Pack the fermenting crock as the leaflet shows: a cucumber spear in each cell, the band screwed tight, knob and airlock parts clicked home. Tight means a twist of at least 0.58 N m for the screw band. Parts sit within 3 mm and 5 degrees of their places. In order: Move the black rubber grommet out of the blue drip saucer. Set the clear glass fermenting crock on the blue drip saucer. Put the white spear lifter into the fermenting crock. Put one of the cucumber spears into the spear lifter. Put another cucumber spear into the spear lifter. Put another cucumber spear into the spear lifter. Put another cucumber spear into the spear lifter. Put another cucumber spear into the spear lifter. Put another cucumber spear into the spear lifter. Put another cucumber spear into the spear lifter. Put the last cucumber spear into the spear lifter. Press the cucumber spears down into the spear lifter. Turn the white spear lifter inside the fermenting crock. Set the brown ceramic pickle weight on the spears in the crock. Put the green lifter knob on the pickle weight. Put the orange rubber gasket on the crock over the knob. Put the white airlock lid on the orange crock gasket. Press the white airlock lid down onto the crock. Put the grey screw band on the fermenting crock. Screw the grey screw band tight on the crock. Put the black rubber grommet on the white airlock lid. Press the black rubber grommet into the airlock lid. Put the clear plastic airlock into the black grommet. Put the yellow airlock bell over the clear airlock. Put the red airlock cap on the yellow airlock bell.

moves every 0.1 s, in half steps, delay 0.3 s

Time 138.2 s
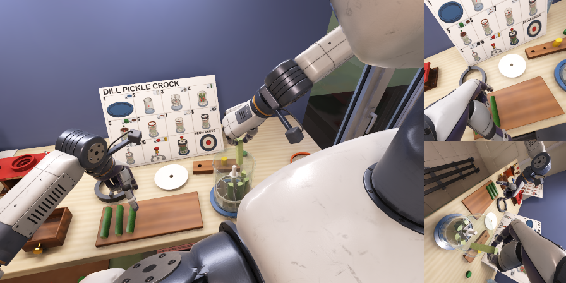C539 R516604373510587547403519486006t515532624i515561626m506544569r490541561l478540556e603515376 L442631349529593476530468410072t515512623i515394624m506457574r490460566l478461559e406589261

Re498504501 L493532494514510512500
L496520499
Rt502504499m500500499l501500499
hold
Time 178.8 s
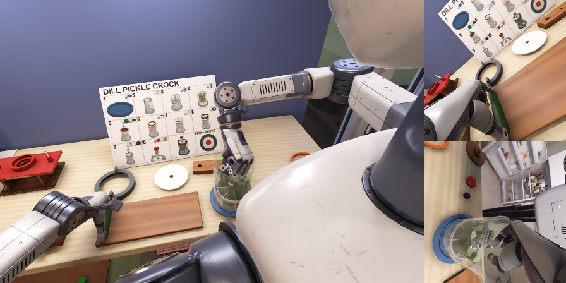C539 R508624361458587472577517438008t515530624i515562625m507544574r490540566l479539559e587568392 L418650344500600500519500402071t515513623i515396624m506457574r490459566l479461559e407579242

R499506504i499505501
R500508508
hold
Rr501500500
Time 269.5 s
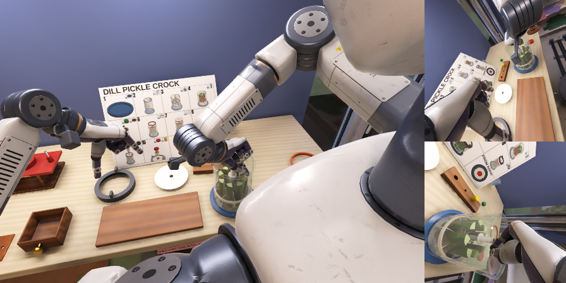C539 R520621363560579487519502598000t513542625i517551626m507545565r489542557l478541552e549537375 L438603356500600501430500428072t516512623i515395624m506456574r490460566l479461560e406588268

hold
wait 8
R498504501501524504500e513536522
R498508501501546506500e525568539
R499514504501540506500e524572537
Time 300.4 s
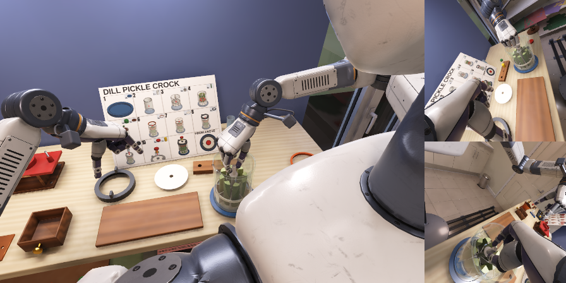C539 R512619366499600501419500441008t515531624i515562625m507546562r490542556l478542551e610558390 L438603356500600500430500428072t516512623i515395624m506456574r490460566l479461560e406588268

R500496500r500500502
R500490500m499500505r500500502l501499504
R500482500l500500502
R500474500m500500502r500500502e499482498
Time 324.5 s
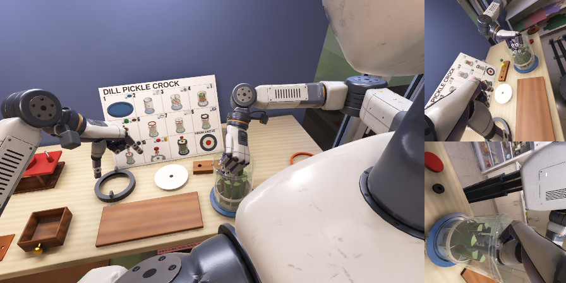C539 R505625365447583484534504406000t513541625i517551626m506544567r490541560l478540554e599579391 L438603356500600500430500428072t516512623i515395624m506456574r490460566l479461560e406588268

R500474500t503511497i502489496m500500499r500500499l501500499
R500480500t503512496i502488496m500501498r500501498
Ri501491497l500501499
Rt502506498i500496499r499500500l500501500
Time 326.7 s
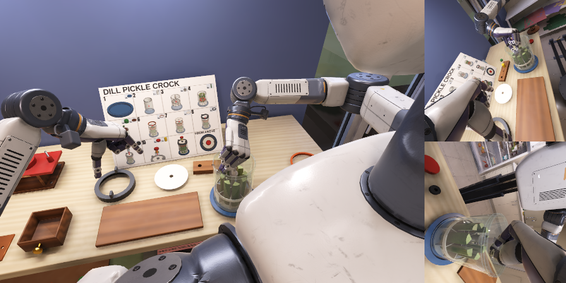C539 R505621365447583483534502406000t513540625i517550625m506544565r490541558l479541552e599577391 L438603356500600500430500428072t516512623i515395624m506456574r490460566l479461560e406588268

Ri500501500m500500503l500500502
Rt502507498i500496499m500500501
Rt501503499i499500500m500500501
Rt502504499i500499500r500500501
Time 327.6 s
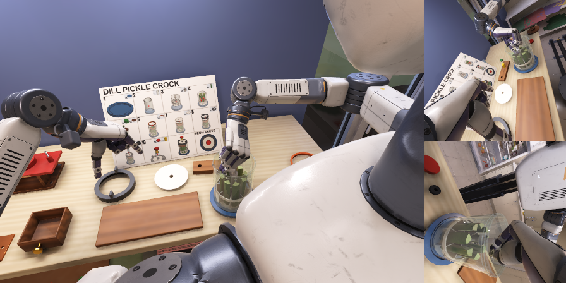C539 R505621365447583483534502406000t514541625i517551626m506543573r490540565l479540558e599577391 L438603356500600500430500428072t516512623i515395624m506456574r490460566l479461560e406588268

Rm500500497l500500498
Rm500500497r500500497l500501498
Rm500500497l500501498
Rm500500497r499501498l500501498
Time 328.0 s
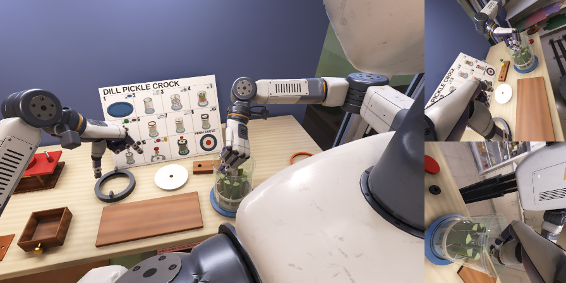C539 R505621365447583483534502406000t513542624i518551625m506544567r491540560l479540554e599577391 L438603356500600500430500428072t516512623i515395624m506456574r490460566l479461560e406588268

Rr499501498l500501498
Rm500501498
Rr500501499l500501499
Rm500501499r500502499
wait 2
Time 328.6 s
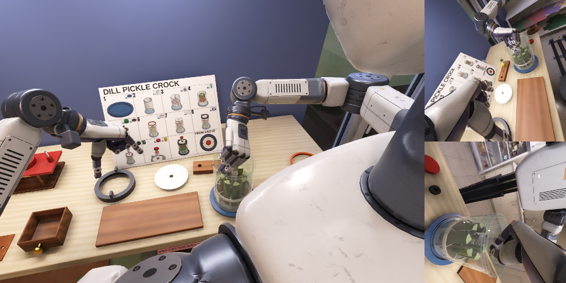C539 R505621365447583483534502406000t513542624i518551625m506544563r490541557l478542551e599577391 L438603356500600500430500428072t516512623i515395624m506456574r490460566l479461560e406588268

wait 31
R501500504498520500500
R500502508498542501500
R503502513500562502500
R503502513501572504500e578490486
R507502514501582504500e576476484
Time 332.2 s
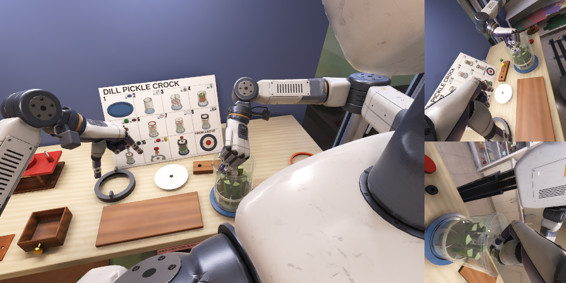C539 R505621366446583487526502403000t513542624i518551625m506545563r490543556l478542551e600577391 L438603356500600500430500428072t516512623i515395624m506456574r490460566l479461560e406588268

R507502514501586504500e574466483
R509500513501580504500e557460485
R508500508501568504500
R509500506501562504500e523484491
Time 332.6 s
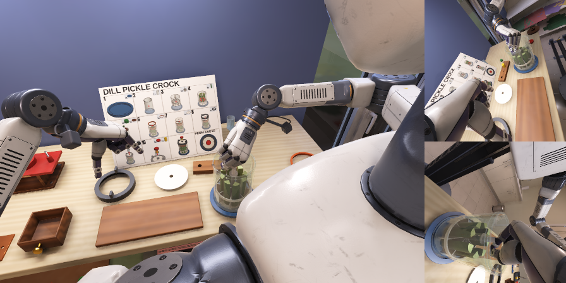C539 R506622370445582516476502403000t513542624i518551625m506545563r490543556l478542551e614575388 L438603356500600500430500428072t516512623i515395624m506456574r490460566l479461560e406588268

R509502504501560502500e516526492
R511500505503562503500e511562490
R513500505503562503500
R511500505503560503500
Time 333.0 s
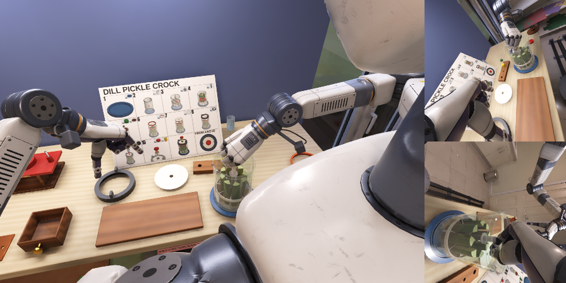C539 R508622373456581540434502424000t513542624i518551625m506545563r490543556l478542551e622569386 L438603356500600500430500428072t516512623i515395624m506456574r490460566l479461560e406588268

R507504504501546502500
R503512503502526500500i502485494
R501516502
R502516500
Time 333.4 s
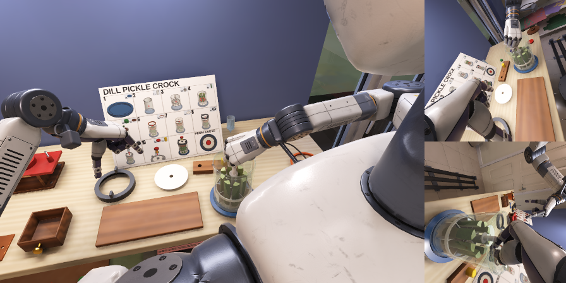C539 R511622374476579556409502459000t513542624i518551625m506545563r490543556l478542551e622582385 L438603356500600500430500428072t516512623i515395624m506456574r490460566l479461560e406588268

R502512500
R500508500
hold
R498506500501500496500
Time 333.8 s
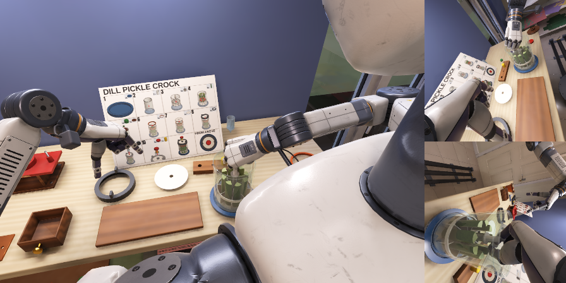C539 R511624374479579558407502463000t514542624i522549625m506545563r490543556l478542551e621584385 L438603356500600500430500428072t516512623i515395624m506456574r490460566l479461560e406588268

R496504499502500492500
R494504499500500492500
R494504501499508494500t502509497i497491496
R494504499500520498500i497492497m500500502r500500502l501499501
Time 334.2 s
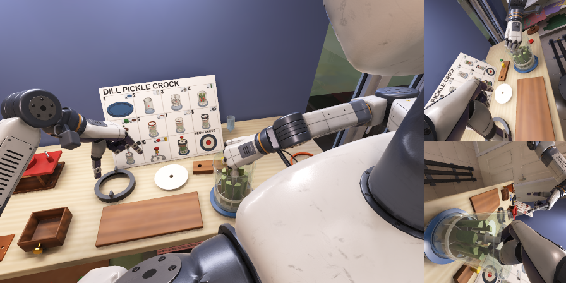C539 R511625374480579558407503463000t514542624i522549625m506545563r490543556l478542551e620584385 L438603356500600501430500428072t516512623i515395624m506456574r490460566l479461560e406588268

R496502499500520500500i497494497m500499503r500499502l501499502
R498500500500512502500i500492497
R504500501501504504500t503510497i501491497
R509500498501500506500t503513496i502488496m500500499
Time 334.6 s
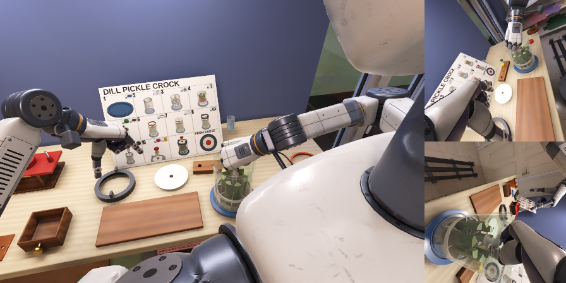C539 R510625374487579559405506471000t513542624i518551625m506545564r490543557l478542552e615585387 L438603356500600500430500428072t516512623i515395624m506456574r490460566l479461560e406588268

R511498498501500506500t503512496m500501498r500501499l500500499
R506492501t503509497i501493497m500501499
R502484500500500502500t503508498i500494498m500500501r500500501l500500501
R500476500t503511497i501491497m500499502
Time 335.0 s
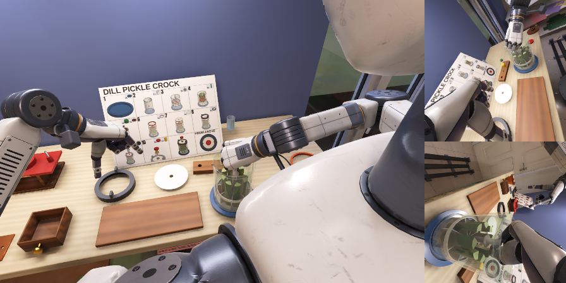C539 R511625374486579560404503474000t512542625i517550625m506544565r490542558l479541553e615587386 L438603356500600500430500428072t516512623i515395624m506456574r490460566l479461560e406588268

R500478500t504513496i502488496m500500501r499500500l501500500
Rt503509497i501491497m500500499r500500499l500500499
R500496500t503507498i500494498m500500501r500500501l500499500
Ri500494498m500500502r500499502l500499502
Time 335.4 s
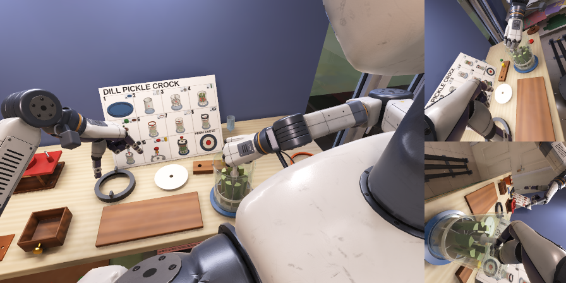C539 R511622374485579560404502474000t512542625i517551625m506544566r490542559l478541553e616586386 L438603356500600500430500428072t516512623i515395624m506456574r490460566l479461560e406588268

Ri501494498m500500503r500499503
Rl501500502
Rm500500502
hold
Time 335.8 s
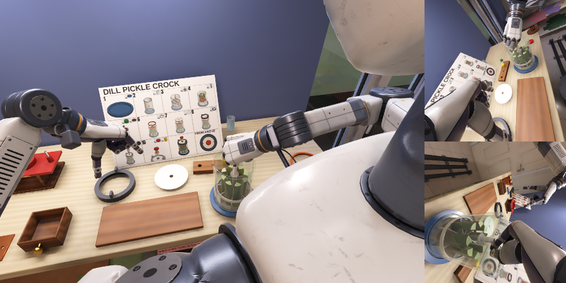C539 R511621374485579560404502474000t512541625i517551625m506544567r490541560l478540554e616585386 L438603356500600500430500428072t516512623i515395624m506456574r490460566l479461560e406588268

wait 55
Ri501493498
hold
Ri501494498
Rt503502499i500501500m500499501r500500501l500500501
Rm500499503r500499503l500499502
Rm500500503r500499504l500499503
Rm500500503l500499503
Ri500501500r500500502
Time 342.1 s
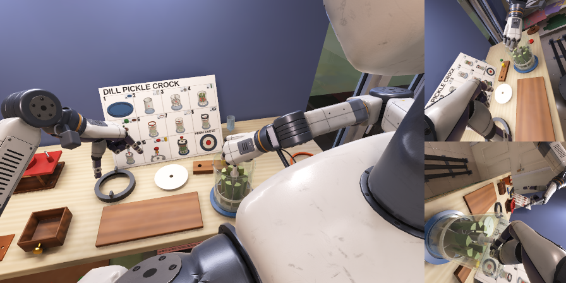C539 R511621374485579560404502474000t512540625i517550625m506544570r490541562l479540556e616585386 L438603356500600500430500428072t516512623i515395624m506456574r490460566l479461560e406588268

Rm500500502
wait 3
R500494500
R500482500
R500458500
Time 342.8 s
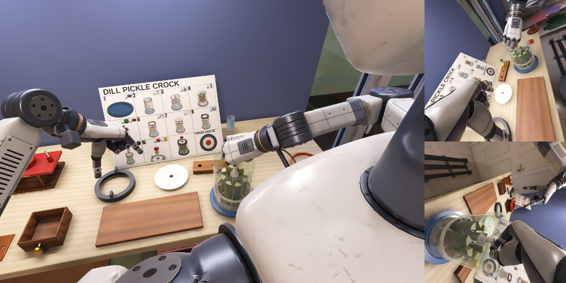C539 R511621374485579560404502474000t513539625i517550625m506544574r490540566l478539559e616585386 L438603356500600500430500428072t516512623i515395624m506456574r490460566l479461560e406588268

R500428500
R523420514495492495500
R564434532484480488500
R601460541475474486500
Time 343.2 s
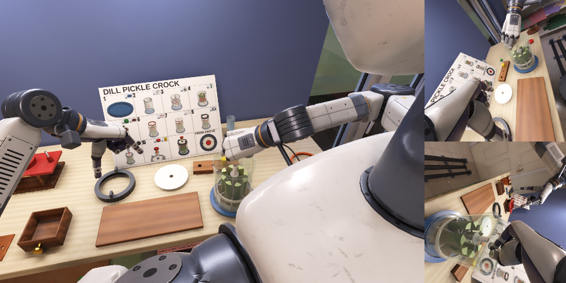C539 R511615374485579560404502474000t513539625i517550625m506544574r490540566l478539559e616583387 L438603356500600500430500428072t516512623i515395624m506456574r490460566l479461560e406588268

R623484536469474484500
R627510519470480487500
R620534499474490489500
R615550483475498492500
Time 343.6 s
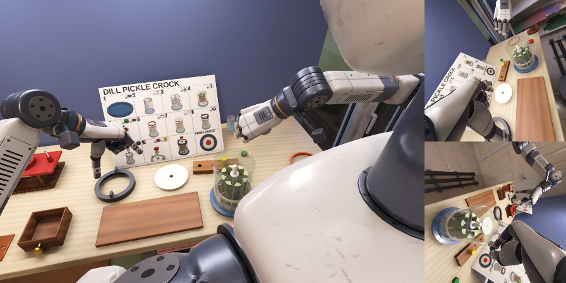C539 R525604379485586549408506461000t513539625i517550625m506544574r490540566l478539559e630571383 L438603356500600501430501428072t516512623i515395624m506456574r490460566l479461560e406588268

R615558477478502490500
R615558475478502490500
R616558473479502493500
R613558474479502493500
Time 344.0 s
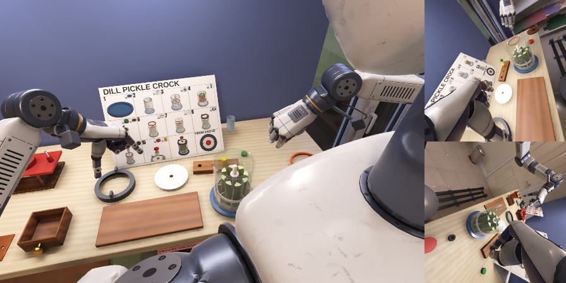C539 R549611378488594532411504454000t513539625i517550625m506544574r490540566l478539559e653570366 L438603356500600501430501428072t516512623i515395624m506456574r490460566l479461560e406588268

R613558474480502491500
R613558474478502490500
R613558474477502492500e529478423
R607556477479502493500
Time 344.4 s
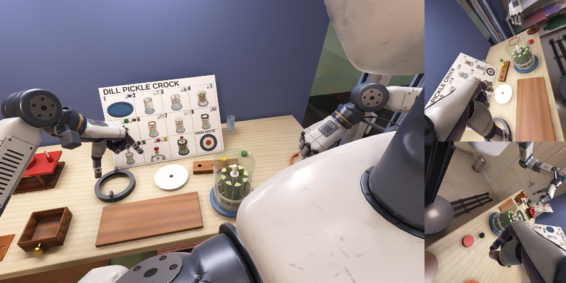C539 R574624372494598517411502455000t513539625i517550625m506544574r490540566l478539559e669565341 L438603356500600501430501428072t516512623i515395624m506456574r490460566l479461560e406588268

R596552478483500494500
R572546485487500495500
R537538493493500496500
R511528498
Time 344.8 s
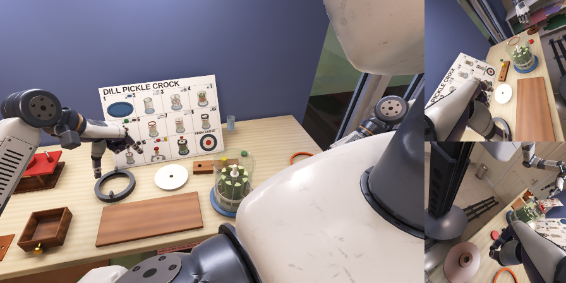C539 R593634367498600505410500456000t513539625i517550625m506544574r490540566l478539559e673562330 L438603356500600501430500428072t516512623i515395624m506456574r490460566l479461560e406588268

R500514500
hold
hold
hold
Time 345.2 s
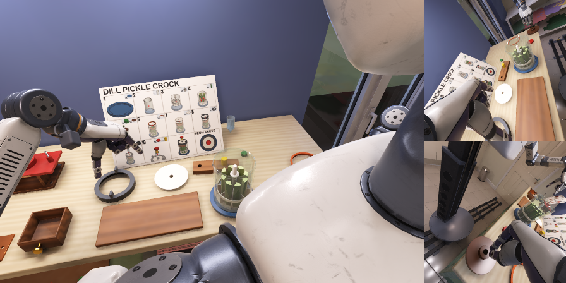C539 R601641365499600500410499456000t513539625i517550625m506544574r490540566l478539559e674560327 L438603356500600500430500428072t516512623i515395624m506456574r490460566l479461560e406588268

hold
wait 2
Rt502503500i499503501
Rt502492502i499510503m499500510
Rt501479503i501534504m499507530
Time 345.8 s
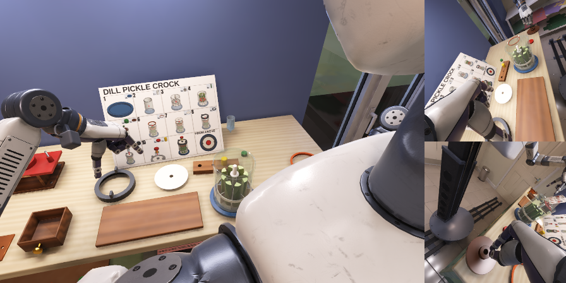C539 R601641365500600500410500456000t513539625i517550625m506544574r490540566l478539559e674560327 L438603356500600500430500428072t516512623i515395624m506456574r490460566l479461560e406588268

Rt501458500i502547500m499535546
Rt502463498i504541498m501555539
Rt501471496i503525495m501548520
Rt500483496i503511497
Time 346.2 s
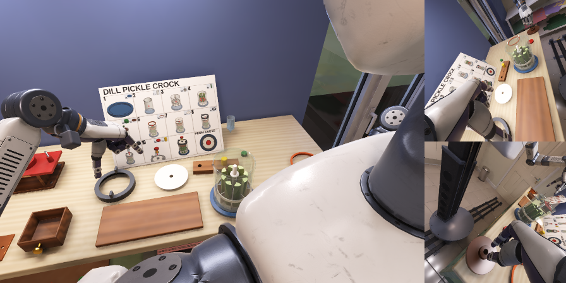C539 R601641365500600500410500456016t514526628i517569629m505545595r490540566l478539559e674560327 L438603356500600500430500428072t516512623i515395624m506456574r490460566l479461560e406588268

Ri504507498m501515500
hold
R500504500t500511501i502493500m500488500
R500512498t500511502i501488501m500489500
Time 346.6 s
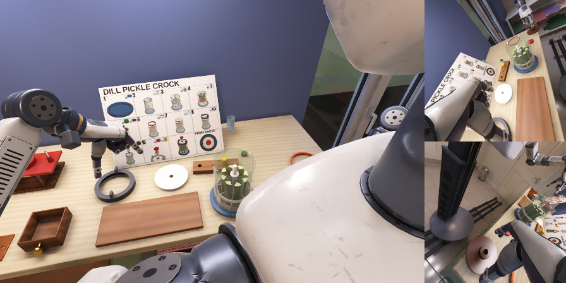C539 R601641365500600500410500456096t515489623i522602625m506600625r490540566l478539559e674560327 L438603356500600500430500428072t516512623i515395624m506456574r490460566l479461560e406588268

R501524496t500514500i500487500m500489499
R499536496t500511500i500490500m500489500
R499540498t500510500i500489500m500488500
R500536500t500512500i500488500m500488500
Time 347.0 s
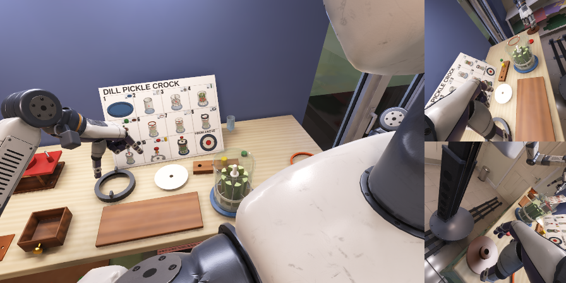C539 R601642365500600500410500456081t515498625i524594626m506593626r490540566l478539559e674561328 L438603356500600500430500428072t516512623i515395624m506456574r490460566l479461560e406588268

R502526500t500502500i500501500m500500499
Rt500506500i500499500m500498500r500500499l501500499
Rt500503500i500496500m500497500r500500501l500500501
Ri500496500
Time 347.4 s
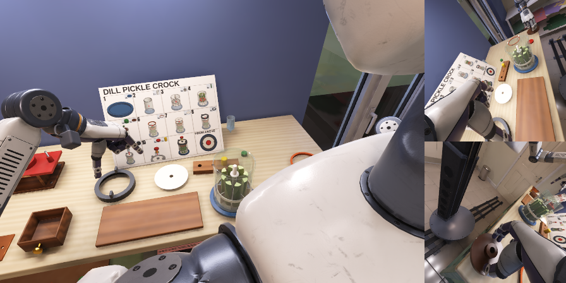C539 R601650364500600500410500456054t515511625i524581626m506580625r490540566l478539559e673562331 L438603356500600500430500428072t516512623i515395624m506456574r490460566l479461560e406588268

Rt500503500i500496500r500500501l500500501
Rt500504500m500498500r500500499
Rt501509499i500496499m500496499r500500497l501501498
Rt501512498i500494499m500494499l501500497
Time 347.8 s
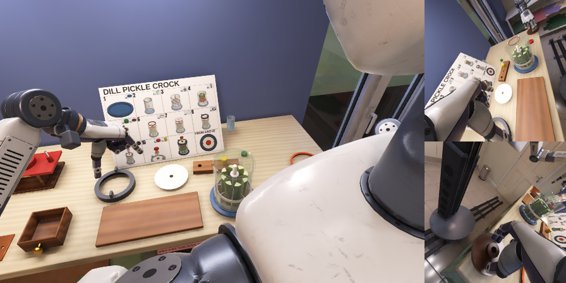C539 R601650364500600500410500456049t515514625i524579626m506578625r490540566l478539560e673562331 L438603356500600500430500428072t516512623i515395624m506456574r490460566l479461560e406588268

Rt500499500i500499500m500501500r500500499l501500499
Ri500502501r500500502l500500501
Rl500500502
Rt500496500i500502500
hold
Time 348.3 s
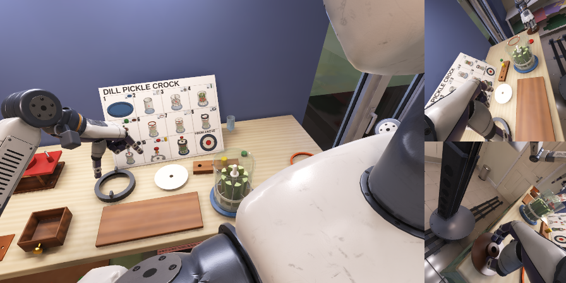C539 R601651364500600500410500456035t516523624i524574625m506573625r490540564l479539558e673562331 L438603356500600500430500428072t516512623i515395624m506456574r490460566l479461560e406588268

Rt500499500
hold
hold
hold
Rt500501500
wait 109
Rt500500499
hold
hold
Rt500500501
Rt500500501
hold
hold
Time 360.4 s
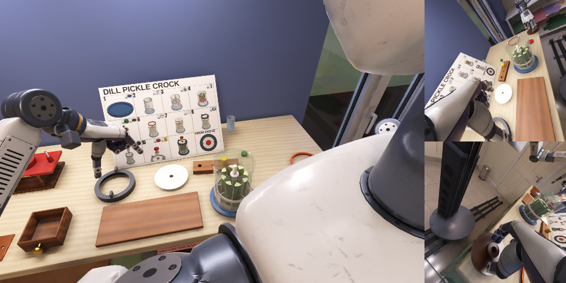C539 R601651364500600500410500456046t515516624i524577625m506577625r490540566l479539560e673562331 L438603356500600500430500428072t516512623i515395624m506456574r490460566l479461560e406588268

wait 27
Rt500499499
hold
hold
Rt500500501
hold
hold
Rt500501500
hold
hold
hold
hold
hold
hold
hold
hold
hold
hold
hold
hold
hold
hold
hold
hold
hold
hold
hold
hold
hold
Rt500501499
hold
hold
Rt500499500
Rt500499501
hold
hold
hold
hold
hold
hold
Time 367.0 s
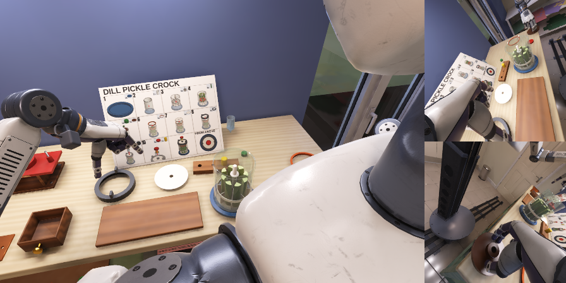C539 R601651364500600500410500456046t515516624i524577625m506577625r490540566l479539560e673562331 L438603356500600500430500428072t516512623i515395624m506456574r490460566l479461560e406588268

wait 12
Rt500500499
hold
hold
Rt500500501
Rt500500501
hold
hold
hold
hold
hold
hold
hold
hold
hold
hold
Rt500500499
hold
hold
hold
Rt500500501
hold
hold
hold
hold
hold
hold
hold
hold
Rt500503499i500498500m500498500
Rt500505500i500495500m500495500
Rt500505500i500495500
Rt500504500i500495500m500495500
Rt500504500i500495500m500495500
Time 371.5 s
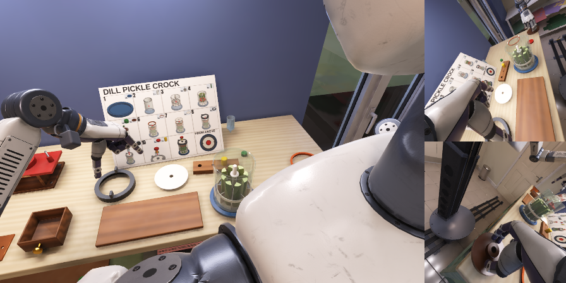C539 R601651364500600500410500456044t515518624i524577625m506576625r490540566l479539560e673562331 L438603356500600500430500428072t516512623i515395624m506456574r490460566l479461560e406588268

R498492500t500504500i500495500
R496478499t500504500i500495500m500495500
R479458501t500504500i500495500m500495500
R456442502t500499500i500495500m500495500
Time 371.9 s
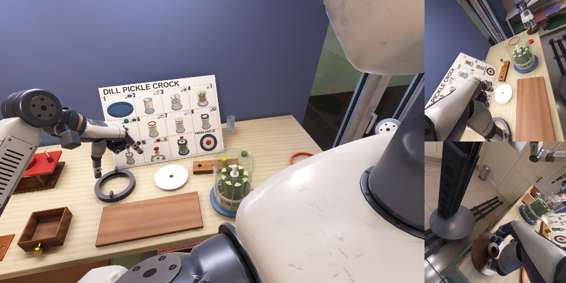C539 R601650364500600500410500456032t515522624i524570625m506569625r490540566l479539560e673562331 L438603356500600500430500428072t516512623i515395624m506456574r490460566l479461560e406588268

R432426502t500498500i500495500m500495500
R413412501i500495500m500495500
R405402501i500494500m500495500
R403402503i500494500m500495500
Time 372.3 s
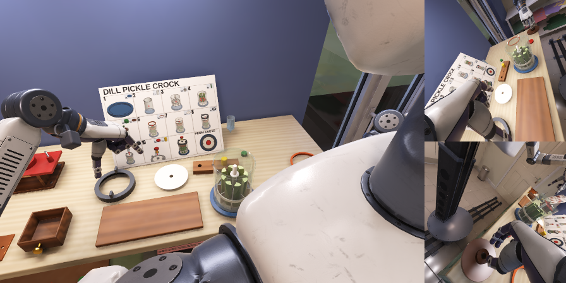C539 R595641364500600500410500456024t515525625i524564626m506564625r490540566l479539560e673562331 L438603356500600500430500428072t516512623i515395624m506456574r490460566l479461560e406588268

R403402503i500494500m500495500
R399404502i500494500m500495500
R394412503500502500500i500494500m500495500e432512609
R384424502t500503500i500498500m500499500e416500617
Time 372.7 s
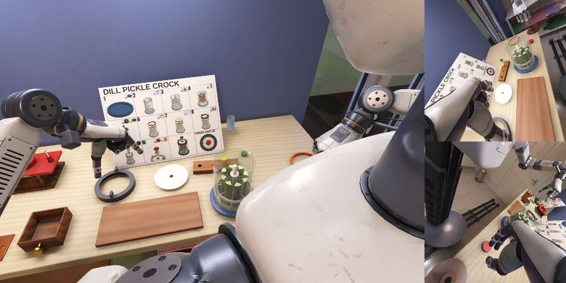C539 R576622365500600500410500456019t515523624i524557626m506557625r490540566l479539560e670565340 L438603356500600500430500428072t516512623i515395624m506456574r490460566l479461560e406588268

R374444502t500511498i499496498m500497498r500500499l500500499e397498619
R368464503t500508500i500498499m500498500r499500500l500500501e380496613
R364482502t500507500r500500501l500500501
R361494503t500503501m500499501r500500501l500500501
